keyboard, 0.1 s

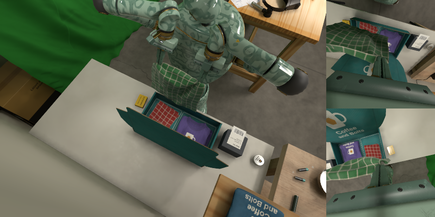R -1 689 532, -15 95 -27, -88 0 48, 2. L 181 689 435, -15 95 -27, 88 0 -47, 2. Base. Camera 1864, 2 92 39, 100 -2 0

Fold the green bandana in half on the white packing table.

B -4 -25 -0.1
